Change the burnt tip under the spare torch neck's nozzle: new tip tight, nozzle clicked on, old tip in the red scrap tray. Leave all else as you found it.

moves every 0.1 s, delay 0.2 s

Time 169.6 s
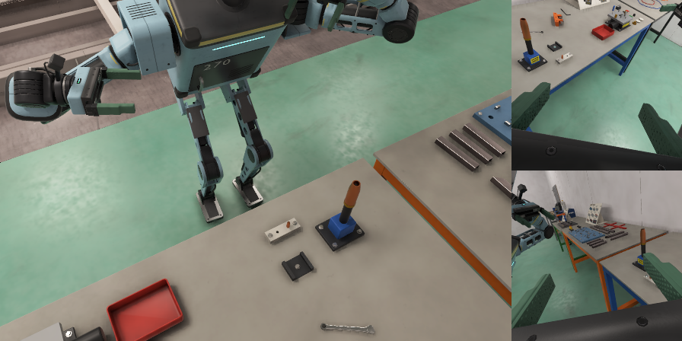C550 R437637420599506510510496401110e353686463 L535633484459550424411498546110e614658531

hold
R500498500 L500497500
R500491501e503497497 L500491501e500491503
R500483501e505491495 L499483501e500483505
R500476501499500500500e505484495 L499476501499500500500e499477505
R499473500e504480495 L500474501e499475504
R499474500e503480497 L500475500e499476504
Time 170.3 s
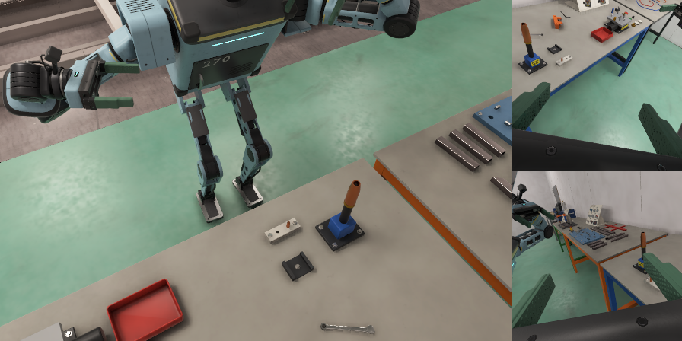C550 R437632420599506510510495401110e354684461 L535628484459550424411498546110e614654531

R500478500e502481498 L500477500e499478504
R500480500e502483499 L500480500e499480504
R500481500e502483499 L500481500e499482505
R500481500e503483500 L500481500e499481505
R501483499e504484500 L500482500e499482507
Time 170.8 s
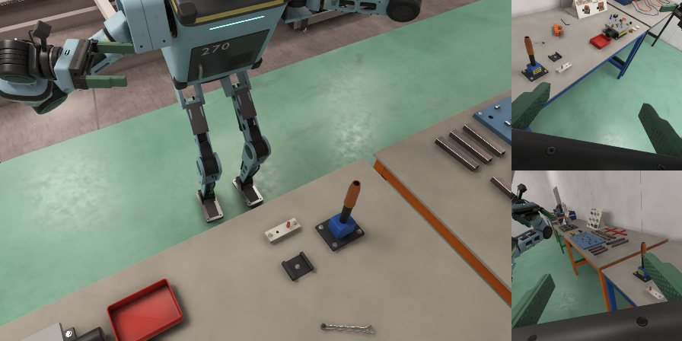C550 R437618420599506510510495401110e355672459 L535614484459549423411498546110e613639534

R501488499e504487502 L501488499e499486510
R501496498501500500500e504495501 L501496498501500500500
hold
hold
hold
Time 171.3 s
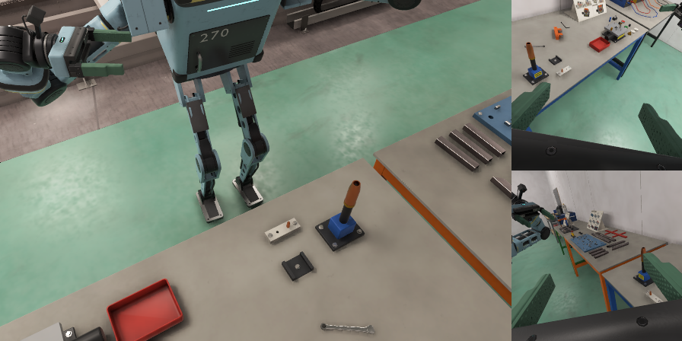C550 R437613420599506510510496401110e357667460 L535609484459550424411498546110e613634537

hold
hold
R500500500 L500500500 B505499502
B514497505
B526495509
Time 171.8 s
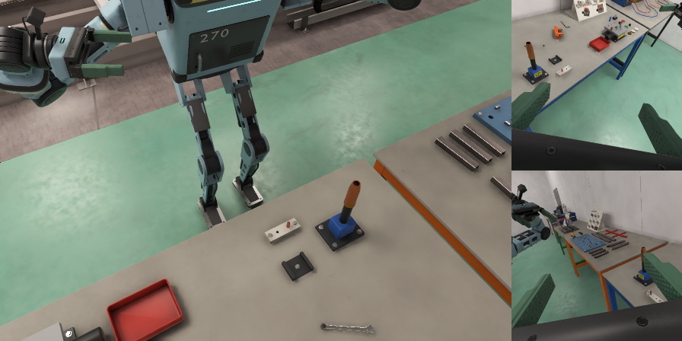C550 R437613420599506510510496401110e357667459 L535609484459550424411498546110e613634537

B537493513
B547491516
B554489519
B560488521
B564488523
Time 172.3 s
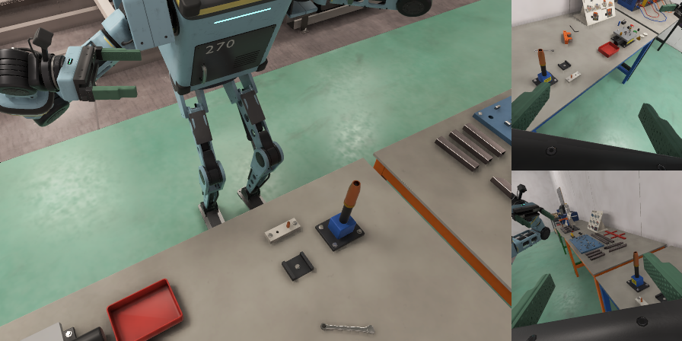C550 R449613398599506515515496401110e368667433 L544609467463550422409498542110e619634524

B566488523
B566488523
B564488522
B559489521
B553490519
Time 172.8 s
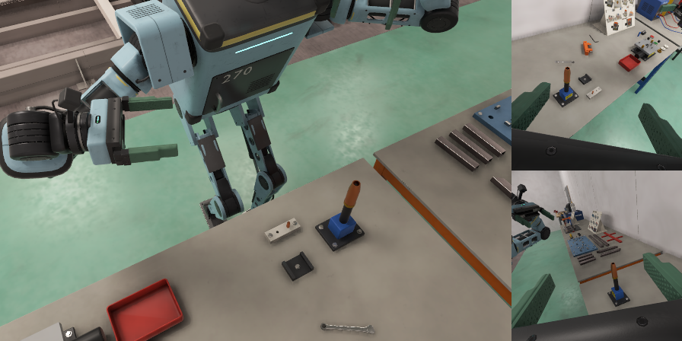C550 R473613362597506523523496403110e388667391 L561609439470550419406498534110e631634503

B545491517
B536493513
B526495509
B515497505
hold
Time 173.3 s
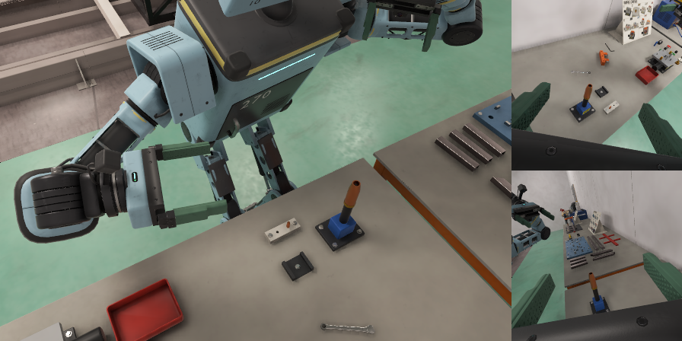C550 R489614340596506529529496404110e403667364 L573609422474550417404498528110e639634490

hold
hold
hold
hold
hold
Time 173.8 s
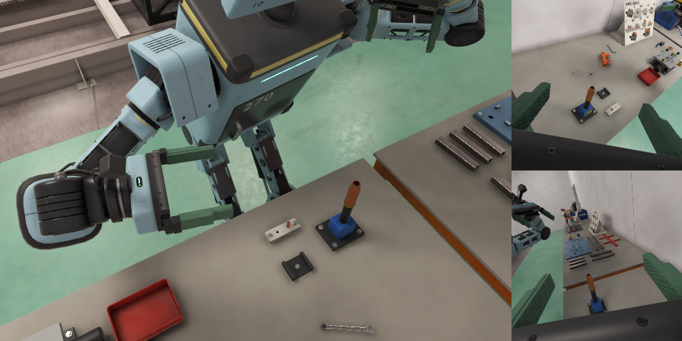C550 R490613340596506529529496404110e404667363 L573609422475550417404498528110e640634489

hold
R503504497505501503500 L497507495501499500494
R508508494510501507496 L494515487503498499481
R511511491513501510500 L490525479505497499500
R511512490514502511495 L487531473506496499468
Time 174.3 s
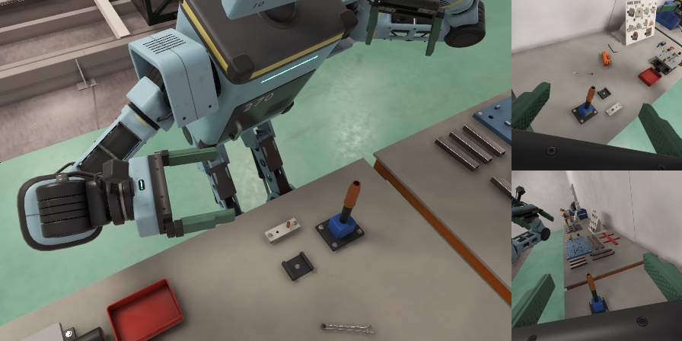C550 R491614339596508529529501404110e404666363 L573611420476551418404498527110e640634488

R511512490515503511500 L486535470506495498500
R511512490515504511500 L485536470506495498466
R511512490515504511500 L485537470506495498500
R511511491515504511496 L485537469506494498481
R510510492514504511500 L486535470506494498500
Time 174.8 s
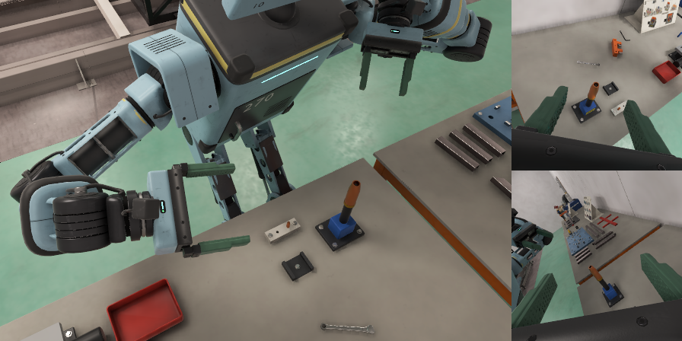C550 R498621333594521528520535409104e399652361 L565631403484562423402498518065e635637469

R509510492512505510500e498472497 L486533472505495499495
R509510491512505510500e504487494 L489535476504496499500
R510510491514506511496e512503489 L493538481503497499500
R510510492514507511500e514508488 L497533486
R510511493514507511500e515508488 L499525492
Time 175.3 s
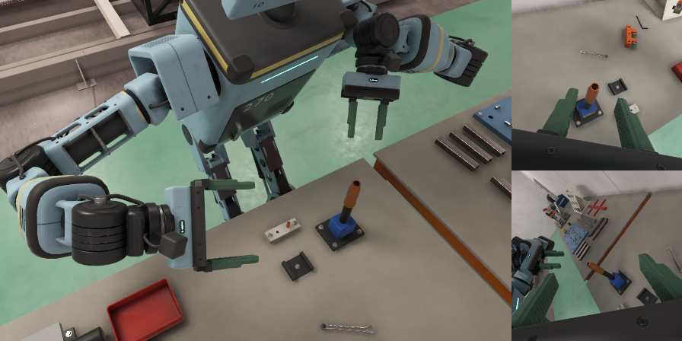C550 R503627328591532527503560420096e400643358 L558650390493569428400500510046e628644455

R510510494514507511500e514505489 L500515497
R509508494513507511496 L500505500500500500500
R508509494513508512500
R508509494513509512497
R508508494512509511500
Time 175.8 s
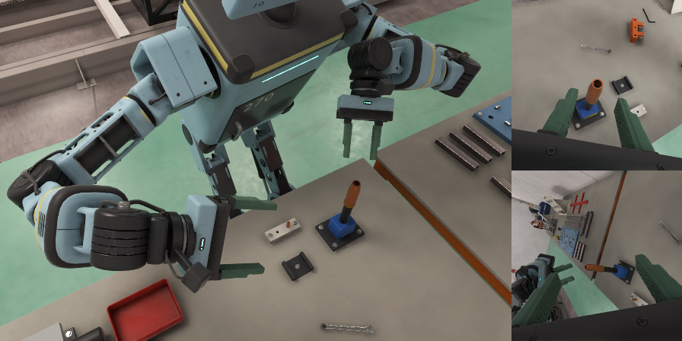C550 R508632325586544525479576439092e408645352 L558657388493569428400500510046e628649455

R507508495512509511500 L500500500
R506507496512510511500
R507507496512510511496
R506507497511511511500
R506507497511511511500
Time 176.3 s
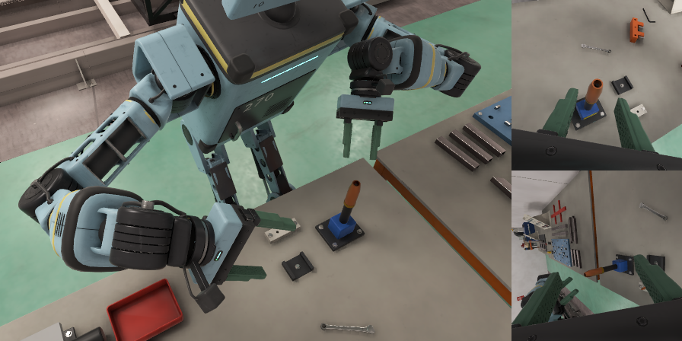C550 R512636322580556522454580463085e414645348 L558657388493569428400500510046e628649455

R506506497511511511500
R506507497510512511496
R506507498509512511500
R505507499510512511500
R505507498510513510500
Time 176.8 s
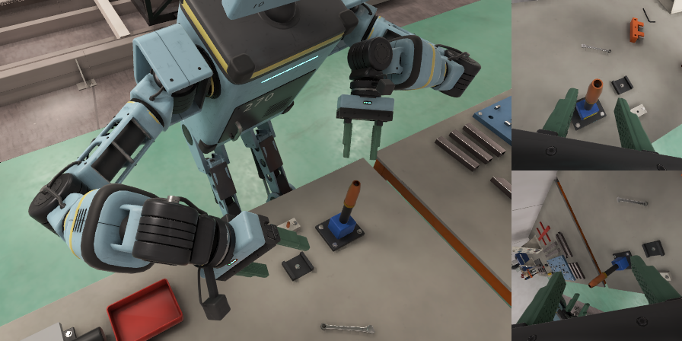C550 R516640321571568518433573490081e420644345 L558657388493569428400500510046e628649455

R506507498509514510496
R506507498508514510500
R506507498508514510500
R506508499508514510500
R506508499508514510496
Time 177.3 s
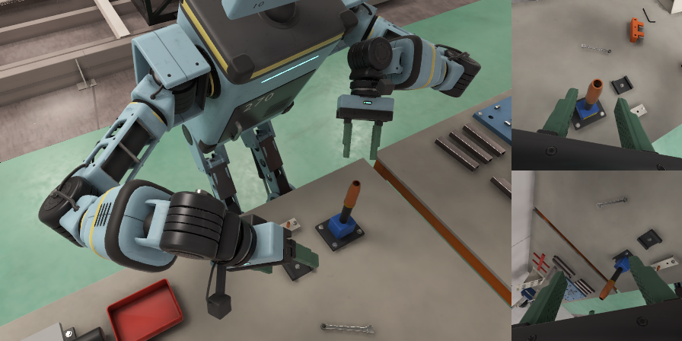C550 R518644320563577514422560517077e425643342 L558657388493569428400500510046e628649455

R506508499507514510500
R506509499507515510500
R507509499507515510500
R507510499506515510496
R508510498505515509500
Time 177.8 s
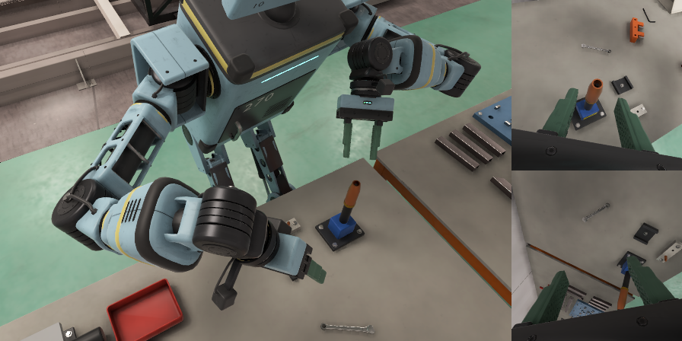C550 R522648320551586511421541546073e432641340 L558657388493569428400500510046e628649455

R507510499505516509500
R507510499505516509500
R508511498505516509496
R509512498504516509500
R509511498504516509500
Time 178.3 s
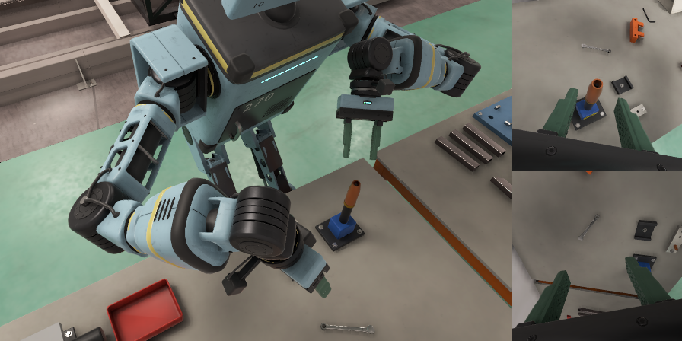C550 R526654319538592508433522571065e440640338 L558657388493569428400500510046e628649455

R508512498503517508500
R508512498503517508497
R509512498503517508500
R510512498502517509500
R510512498501517508500
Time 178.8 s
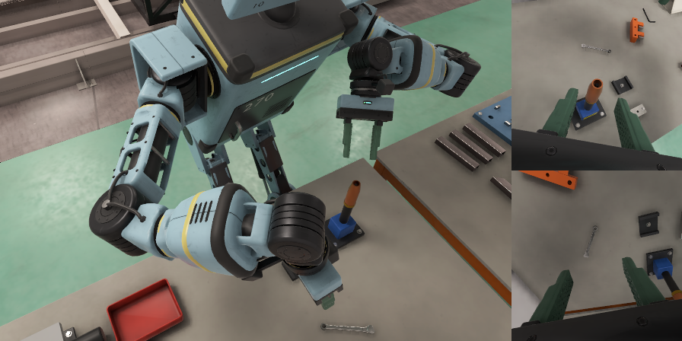C550 R531661318523597505459506591062e451639336 L558657388493569428400500510046e628649455

R509512498501517508496e516494499
R509513498501517508500e515494500
R509513497500517508500e517497501
R509513498500514507500
R507513499500511505500
